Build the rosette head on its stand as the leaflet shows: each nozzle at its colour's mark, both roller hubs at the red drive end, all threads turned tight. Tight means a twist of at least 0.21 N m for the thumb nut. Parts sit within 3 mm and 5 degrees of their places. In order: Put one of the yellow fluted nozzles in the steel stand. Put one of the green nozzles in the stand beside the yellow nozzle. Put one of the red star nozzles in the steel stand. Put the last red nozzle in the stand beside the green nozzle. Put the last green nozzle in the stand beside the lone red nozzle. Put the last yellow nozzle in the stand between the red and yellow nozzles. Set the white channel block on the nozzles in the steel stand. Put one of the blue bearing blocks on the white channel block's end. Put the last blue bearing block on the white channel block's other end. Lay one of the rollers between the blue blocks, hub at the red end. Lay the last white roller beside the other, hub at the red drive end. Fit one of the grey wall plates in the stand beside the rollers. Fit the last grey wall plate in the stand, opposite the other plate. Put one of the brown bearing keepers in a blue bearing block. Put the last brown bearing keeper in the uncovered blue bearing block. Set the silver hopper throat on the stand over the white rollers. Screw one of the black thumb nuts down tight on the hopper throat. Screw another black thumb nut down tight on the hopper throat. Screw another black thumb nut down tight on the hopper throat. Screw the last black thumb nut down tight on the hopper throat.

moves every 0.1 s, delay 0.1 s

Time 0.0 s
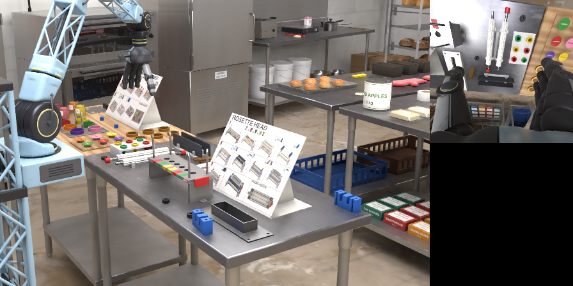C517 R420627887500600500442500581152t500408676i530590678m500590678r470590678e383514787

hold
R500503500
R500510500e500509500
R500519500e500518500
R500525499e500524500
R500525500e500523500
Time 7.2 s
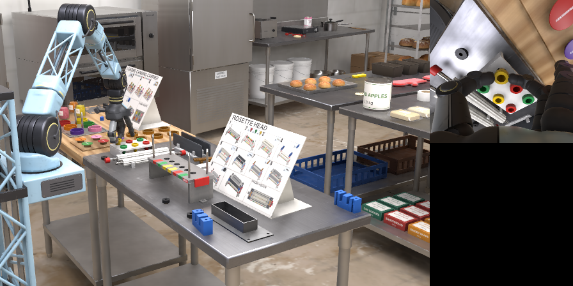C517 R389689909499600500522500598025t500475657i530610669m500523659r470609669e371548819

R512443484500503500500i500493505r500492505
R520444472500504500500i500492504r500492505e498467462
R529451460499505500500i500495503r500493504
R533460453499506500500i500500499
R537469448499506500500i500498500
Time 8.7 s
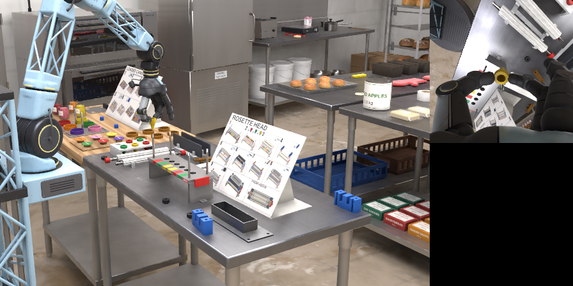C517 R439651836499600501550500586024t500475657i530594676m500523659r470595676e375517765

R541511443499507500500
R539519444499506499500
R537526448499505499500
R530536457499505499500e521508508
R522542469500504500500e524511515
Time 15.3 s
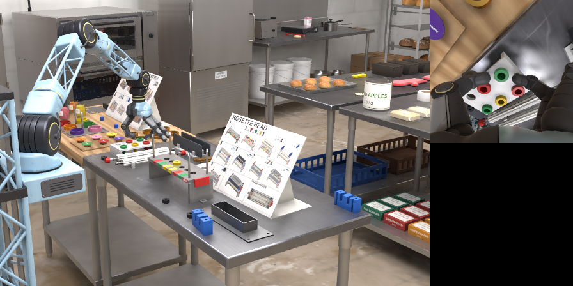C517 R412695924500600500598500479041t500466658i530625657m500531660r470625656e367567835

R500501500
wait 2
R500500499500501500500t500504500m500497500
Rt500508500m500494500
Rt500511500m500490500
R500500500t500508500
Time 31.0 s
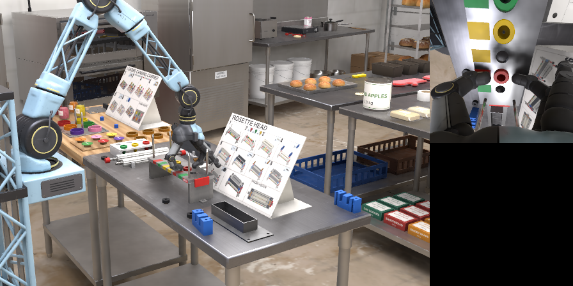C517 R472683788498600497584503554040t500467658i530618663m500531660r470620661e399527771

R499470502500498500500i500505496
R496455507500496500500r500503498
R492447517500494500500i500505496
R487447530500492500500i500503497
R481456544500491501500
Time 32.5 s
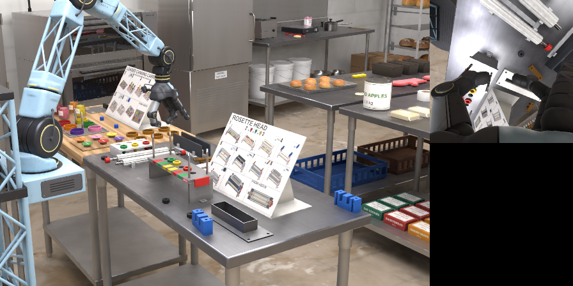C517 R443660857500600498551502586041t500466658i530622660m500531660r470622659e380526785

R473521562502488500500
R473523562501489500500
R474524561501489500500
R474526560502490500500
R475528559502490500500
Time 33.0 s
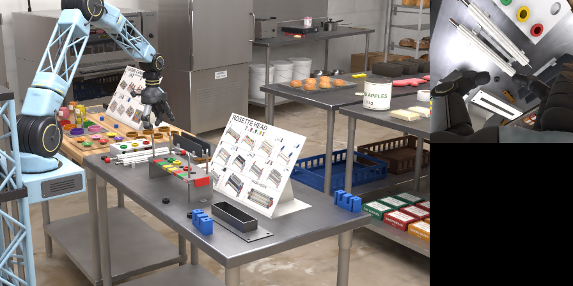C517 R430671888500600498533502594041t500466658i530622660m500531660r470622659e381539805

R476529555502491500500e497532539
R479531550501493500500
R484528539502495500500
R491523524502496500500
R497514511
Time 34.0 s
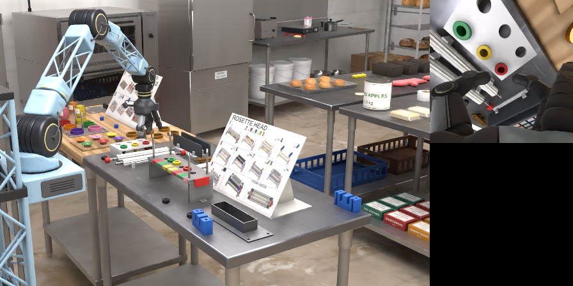C517 R420687911500600500521500598041t500466658i530622660m500531660r470622659e381554822

hold
R500503500
R500508499
R500515499
R500519500
R500518500
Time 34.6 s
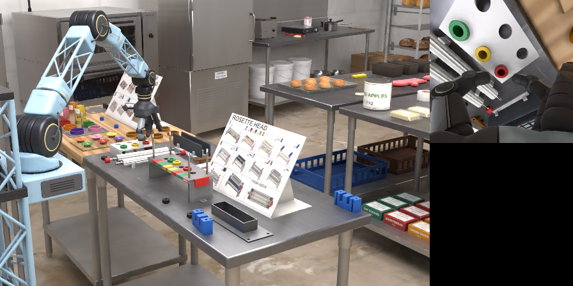C517 R420691911500600500521500598041t500466658i530622660m500531660r470622659e382556823

R500513500
R501507500
hold
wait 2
Rt500504500i500503497m500497500r500502498
Rt500508500m500493500
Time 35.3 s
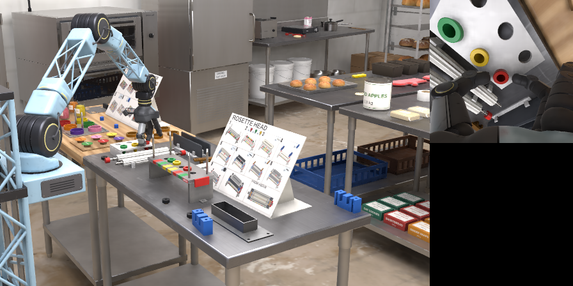C517 R420696911500600500521500598041t500467658i530622660m500531660r470622659e383558825

Rt500511500m500490500
Rt500508500
Rt500504498i500502498m500492497r500501499
Rt500508495i500498501m500483491r500498502
Rt500513492i500495504m500476485r500494505
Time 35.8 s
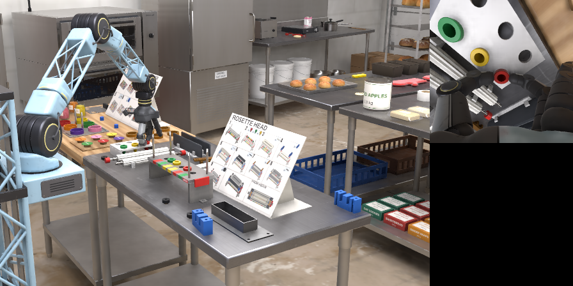C517 R420696911500600500521500598026t500474658i530619662m500524659r470620661e383559825

Ri500493505m500477487r500492506
R500495500t500515493i500495504m500476488r500492506
R500486500i500497502r500493505
R501477498i500499500r500493505
R503471496500501500500i500499500r500494504
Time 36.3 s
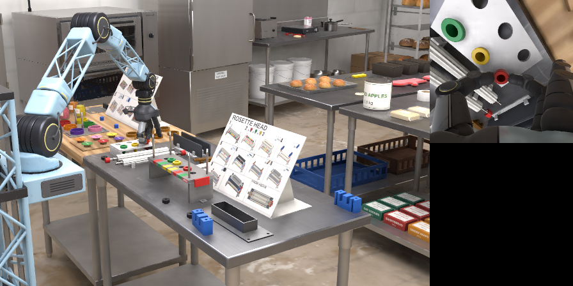C517 R421691911500600500521500598025t500474657i530609670m500523659r470610669e382556823

R509472488499503500500i500497502
R518475477499506500500t500515492i500493504r500499500
R527474466500509500500r500499500
R534469459500512500500i500496502r500498501
R536463458500515500500i500497502r500495503
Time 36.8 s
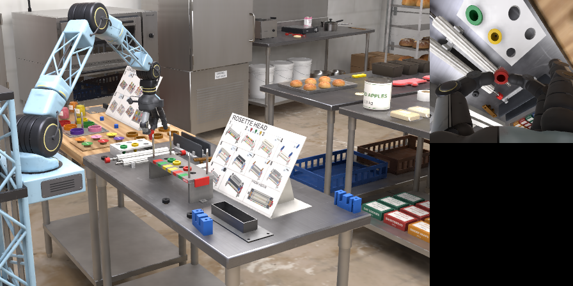C517 R428679901500600500531500595025t500475657i530602673m500523659r470605671e383548816

R537458460499517500500i500497502r500495503
R535455463499517500500
R535455462499518500500i500499500
R534460458499519500500e497481474
R534468452499520500500e498482474
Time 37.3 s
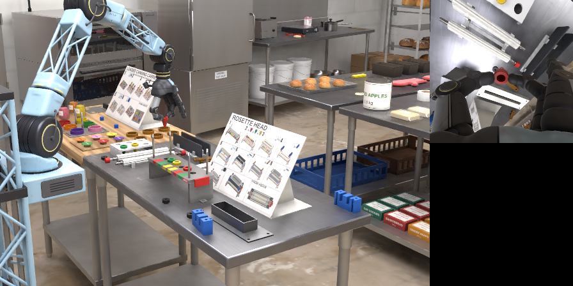C517 R448656878501600500560499580025t500475657i530599675m500523659r470601674e383534797

R531479446500520501500i500498500r500499500e499483473
R530488441500520501500
R527496438499520500500i500496502r500499500
R523503437499519500500i500497501r500497501
R518510436499518500500
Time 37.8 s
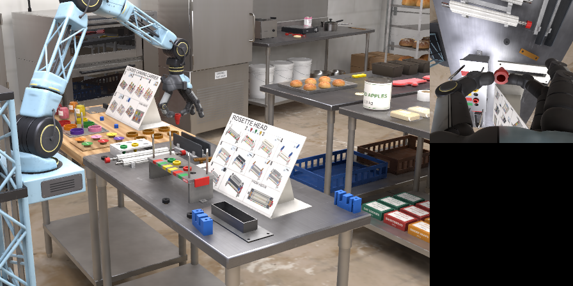C517 R461651849500600501584500555025t500475657i530596676m500523659r470599675e383526784

R513517436499518500500r500496501
R503525442499517500500
R491532452499515500500
R479536467499512500500
R471537482500510500500
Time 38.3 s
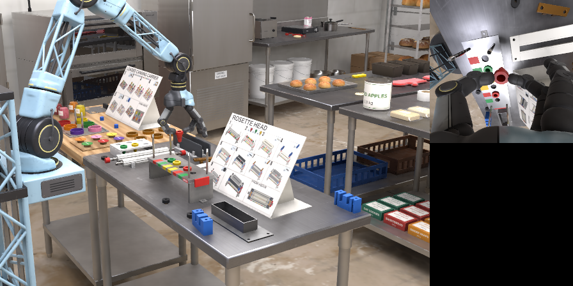C517 R460664823500600500596500529025t500475657i530594676m500523659r470594676e383522776

R470531494500508500500
R475522500499505500500
R485512502499503499500
R493506501500501500500
R499501501
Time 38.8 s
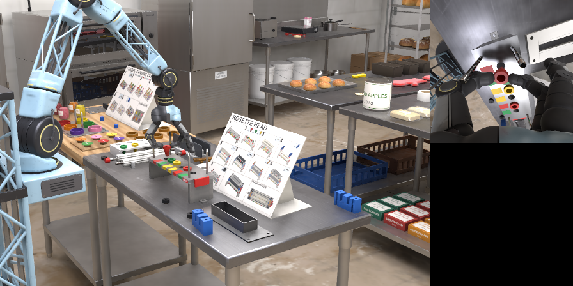C517 R450674822500600500598500521025t500475657i530594676m500523659r470594676e381523778

hold
hold
R500506500
R500513500
R500519500
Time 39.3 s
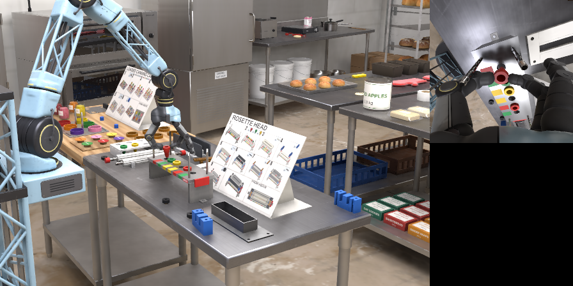C517 R450676822500600500598500521025t500475657i530594676m500523659r470595676e382524780

R500521500
R500517500
R500512500t500511495m500481491
R500505500t500504498m500493497
R500502500t500499500m500499500
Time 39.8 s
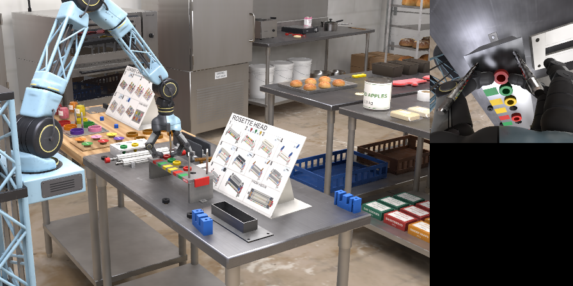C517 R450684822500600500598500521025t500474657i530594676m500523659r470595676e385526783

Rm500501500
Rt500499500
Rm500501500
Rt500497500i500502499m500502500r500502499
Rt500494501i500511495m500505500r500511495
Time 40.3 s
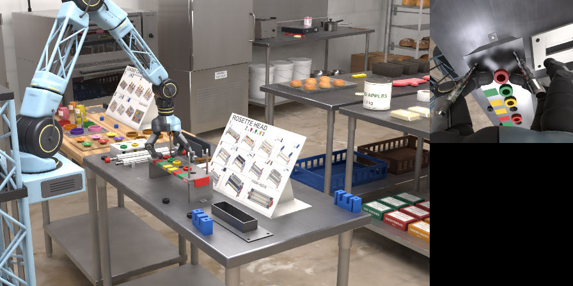C517 R450684822500600500598500521030t500472657i530595676m500526660r470595676e386527784

Rt500494501i500517491m500506500r500516491
Rt500497500i500521488m500504500r500521488
Ri500518488m500501500r500519487
R500494500500499499500t500499500i500513490m500501500r500514490
R500484500500496499500i500508493r500508493
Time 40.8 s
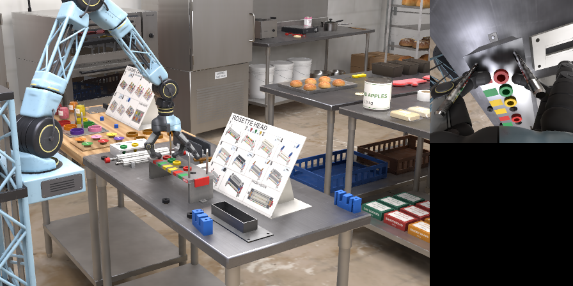C517 R451683822500600500598500522039t500467658i530619662m500530660r470620661e385526783

R499470500500489500500
R499458501500479500500
R498451503500470500500r500502499
R496448505499464500500i500501499
R494449508499461500500
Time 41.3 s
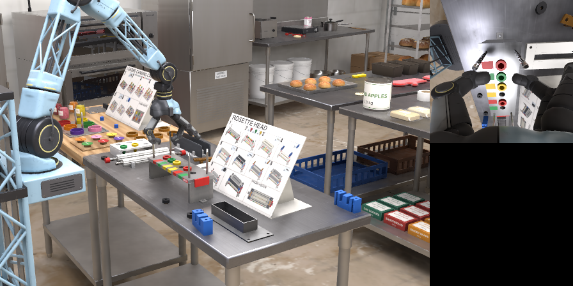C517 R449663823501600500582499558041t500466658i530624657m500531660r470625656e378519770

R492452511499460501500
R490456514499459501500
R487460517499459500500
R484465521499459500500
R481469525500459500500
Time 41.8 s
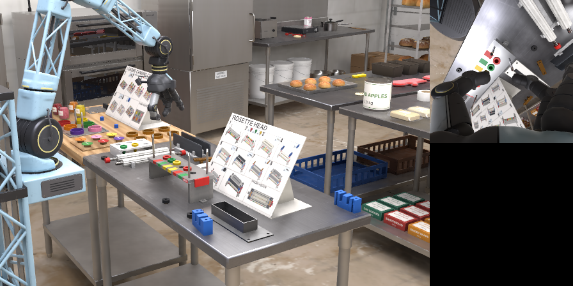C517 R444641831501600500524500597041t500466658i530625657m500531660r470625657e372515759

R478477529500459501500
R476484532499459501500
R475491534499459501500e498502512
R474498536500459500500
R473504537500459500500
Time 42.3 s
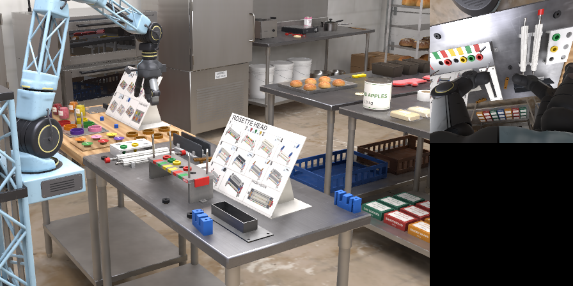C517 R432634847501600500453500588041t500466658i530625657m500531660r470625657e370515762

R472509537500460500500
R472514538500460501500
R471519540500461501500
R470525541500465500500
R468531544501471500500
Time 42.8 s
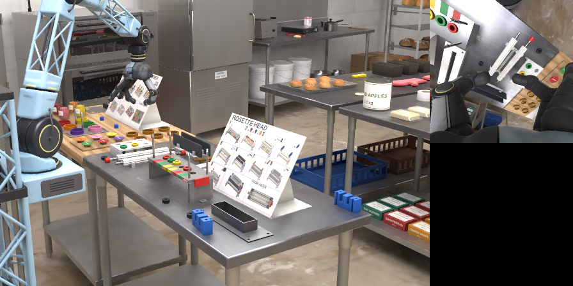C517 R418641867500600499408501538041t500466658i530625657m500531660r470625657e374519774

R466538545501481500500
R467544546501491500500
R469551543
R471556540e500528548
R476559532e499529545
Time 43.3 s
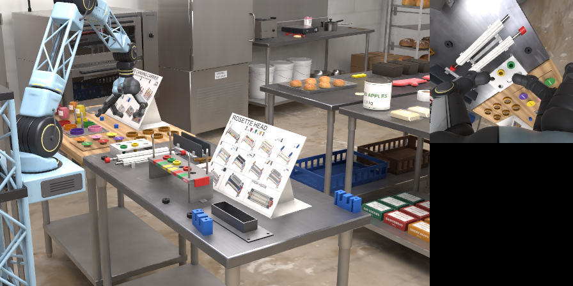C517 R403664889500600499402501521041t500466658i530625657m500531660r470625657e377531796

R482559525e501529540
R490551515e503524531
R496538507
R499522501
R500509499
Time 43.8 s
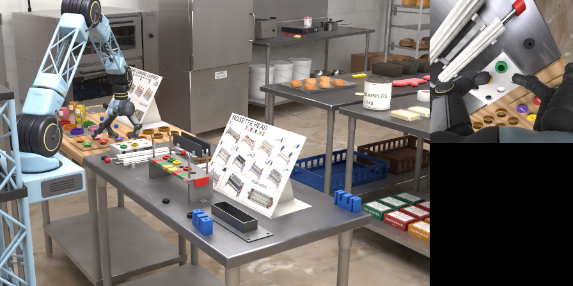C517 R397686896501600499402501521041t500466658i530625657m500531660r470625657e378541810

hold
hold
hold
R501506500
R501512500
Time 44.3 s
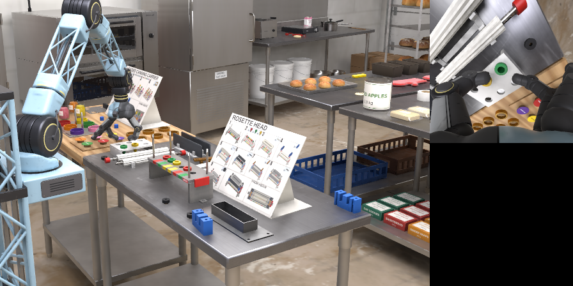C517 R397687896501600500402501522041t500466658i530625657m500531660r470625657e378542811

R500518499
R500518499
R500515499
R500510500
R500505500
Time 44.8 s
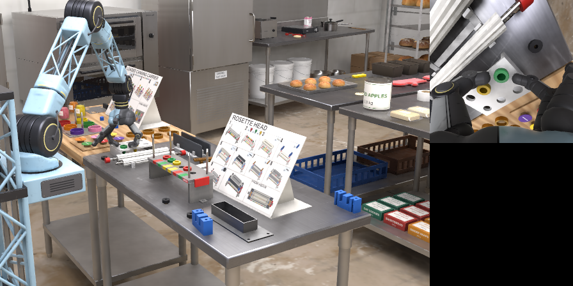C517 R397696896500600500402501522041t500466658i530625657m500531660r470625657e380546815

hold
hold
Rt500504500m500497501
Rt500508500m500494501
Rt500511500m500490501
Rt500501500m500500501
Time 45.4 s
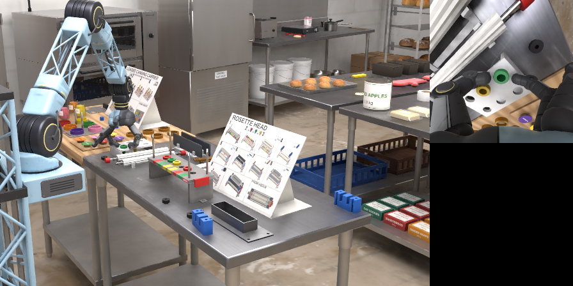C517 R397696896501600500402501522034t500470658i530625657m500528660r470625657e380546815

Rt500504497i500496503m500491496r500497502
Rt500509495i500493506m500483491r500494505
Rt500515493i500493506m500476487r500493506
Ri500492506m500479489r500492506
R500495500t500516493i500492506m500477489r500492506
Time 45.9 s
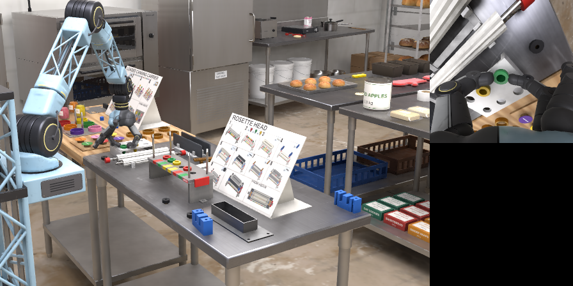C517 R397696896501600500402501522025t500474657i530619661m500523658r470620661e380546815

R500486500i500492506r500492506
R500470500i500492505r500492505
R500454499i500492505r500492505
R502442497500506500500i500492505m500476487r500492505
R505436494500516501500i500492505r500492505e485474471
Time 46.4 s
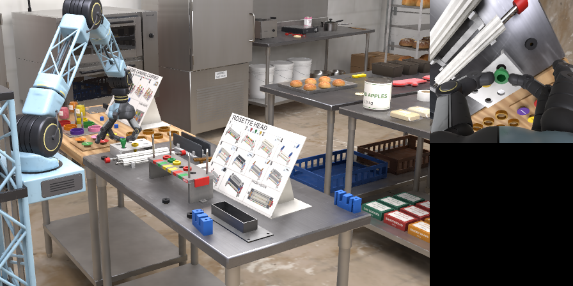C517 R397686896501600500402501521025t500475657i530607670m500523659r470608669e378541810

R510438487499525501500i500492504r500492505e484474469
R516443478499529500500
R523453469499532500500i500495502
R527462462499534500500i500496502r500499500
R530472458499534501500
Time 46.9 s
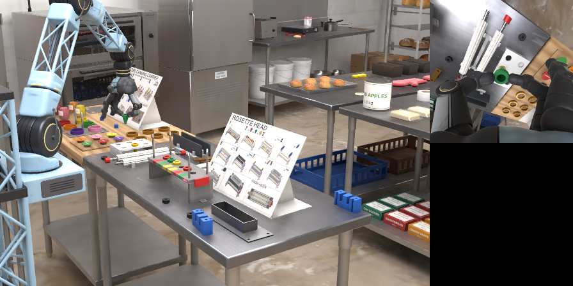C517 R404655886500600501422500563025t500475657i530597675m500523659r470598675e371526789

R531479457499534501500
R532485455499535500500r500498501
R532490454499535500500
R532493454499535500500
R533496454499535500500
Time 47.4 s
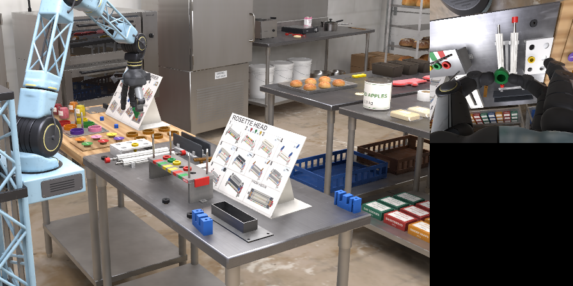C517 R420646864500600500473500596025t500475657i530594677m500523659r470596676e369519775

R533498454500535500500
R533501452500534500500
R535503450499533500500
R536505450499532500500e501497489
R537507450499529500500
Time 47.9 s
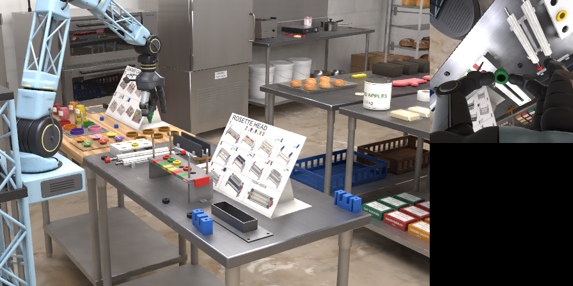C517 R436646839500600500532500595025t500475657i530594677m500523659r470596676e370516766

R537509447499526499500
R539512445499519499500
R539514444500510500500
R539516445
R539518445
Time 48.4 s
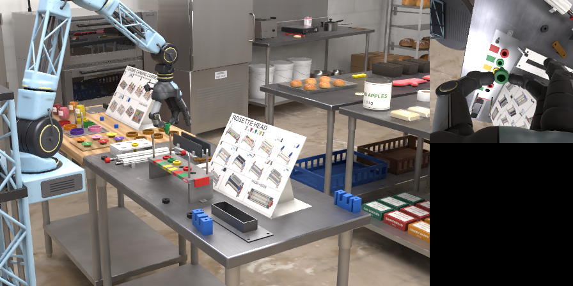C517 R453651815500600500561500579025t500475657i530594677m500523659r470596676e374516762

R538521446
R537525446
R534530451
R530534458
R521533471e527512511
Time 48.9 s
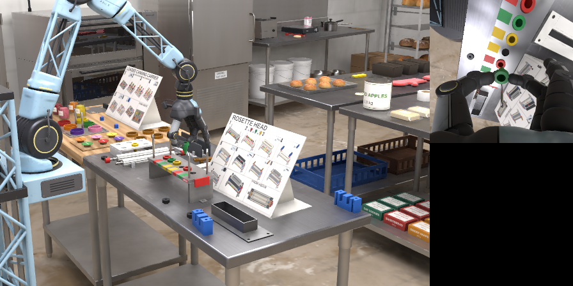C517 R473664786499600501561500579025t500475657i530594677m500523659r470596676e390520763

R511527483
R503517494
R501507499
R500502500
R500500500500500499500
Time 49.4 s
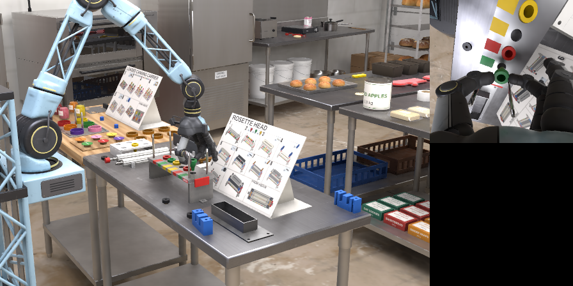C517 R477674779499600500561500579025t500475657i530594677m500523659r470596676e396523766

hold
hold
R500504501497500500500
R500510501496500501500
R500517502496500501500
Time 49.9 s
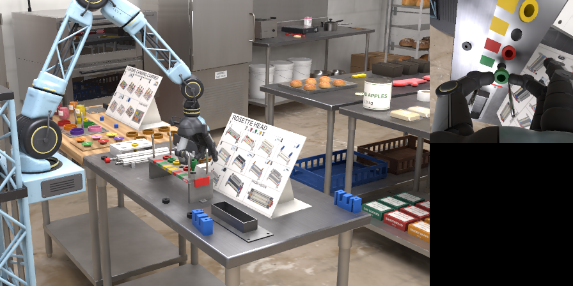C517 R477674779500600499561500579025t500475657i530594677m500523659r470596676e396524767

R500521500497500501500
R500518500
R500512500t500511494m500481491r500499500
R500506500t500504498m500493497r500499500
Rt500499500m500499500r500501500
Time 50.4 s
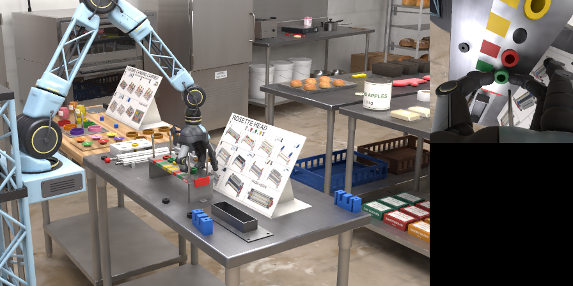C517 R477683779499600495561505579025t500475657i530594677m500523659r470595676e401528772

R500501500m500501500r500501500
Rt500499500
Rm500501500
Rt500497500m500502500
Rt500494501i500510495m500505500r500509495
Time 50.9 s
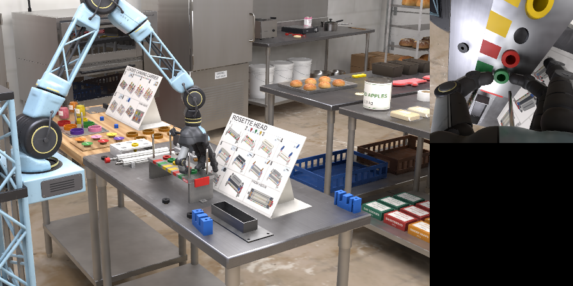C517 R477684779499600495561505579029t500473658i530594677m500525660r470596676e401528772

Rt500493500i500519490m500506500r500516491
Rt500496500i500523486m500503500r500521487
Rt500499500r500519487
R500494500t500499500i500511492m500501500r500511492
R500485500i500508493r500507494
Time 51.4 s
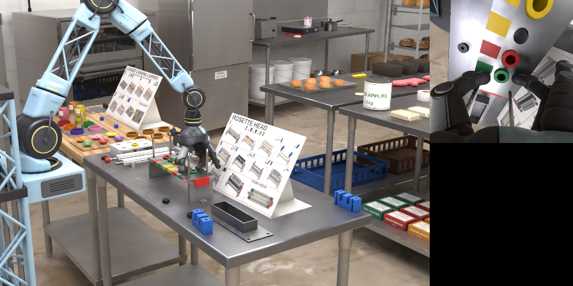C517 R477684779499600495561505579040t500467658i530617663m500530660r470618663e401528772

R497471505501501500500i500506495r500504496
R492457513501503500500i500504496r500504496
R485451526500504500500
R477453539500505500500
R472461550500505501500
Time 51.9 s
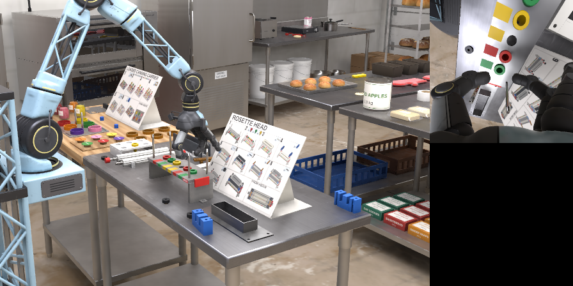C517 R473665786499600496564504577041t500466658i530624657m500531660r470624657e387520766

R469468556500505501500
R467475558500506501500e475496506
R465480560500506500500e478498509
R465484561501507500500e482499511
R465488561501507500500
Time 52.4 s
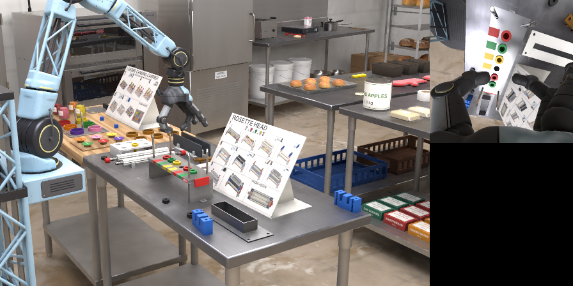C517 R457651815499600496572503570041t500466658i530624657m500531660r470625657e374518769

R465491562501507500500
R464494563501507500500
R464497563501507500500
R465499562501507500500
R465503562501506500500
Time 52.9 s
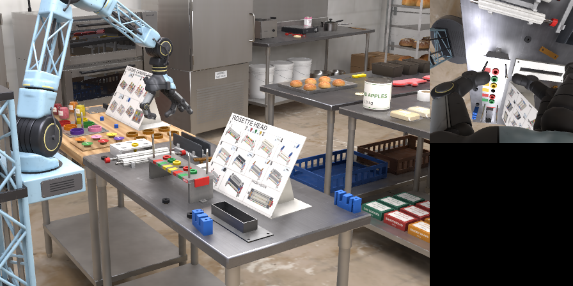C517 R440648847499600497580502560041t500466658i530624657m500531660r470625657e369521779

R465506562502507500500e489514532
R465510562502507500500
R465514561502507500500
R466521559501506500500
R468528557501506500500
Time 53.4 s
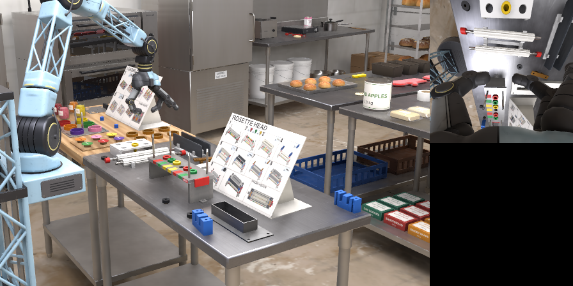C517 R423652878500600498587501549041t500466658i530624657m500531660r470625657e364529798

R470537553501505500500
R474546546502505500500
R480553535502505500500e493531538
R487556524502505499500
R493549513
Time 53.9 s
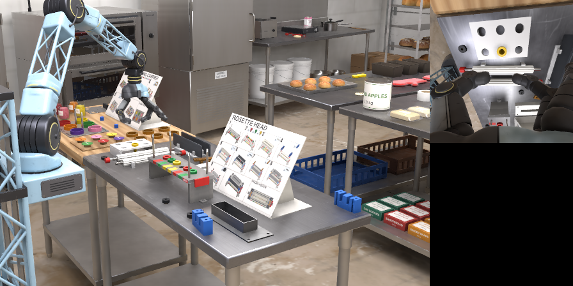C517 R410674901500600498591501541041t500466658i530624657m500531660r470625657e361545818

R497537505502502500500
R501521500
R501509499
hold
hold
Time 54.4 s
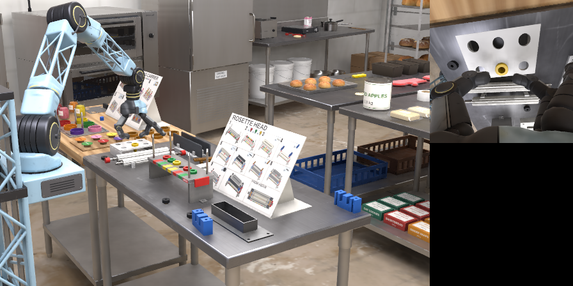C517 R409687904500600500592500539041t500466658i530624657m500531660r470625657e362550822

hold
hold
hold
R501505499
R501512499
R501518499
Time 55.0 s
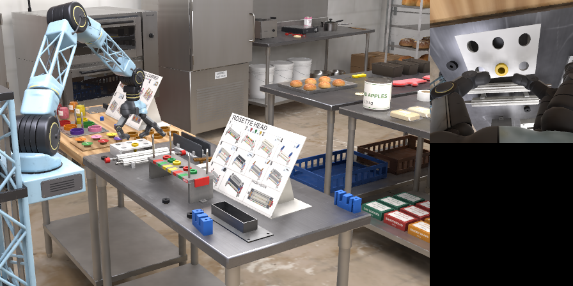C517 R409689904500600500592500539041t500466658i530624657m500531660r470625657e362550823

R500519500
R500515500
R500510500
R500505500
hold
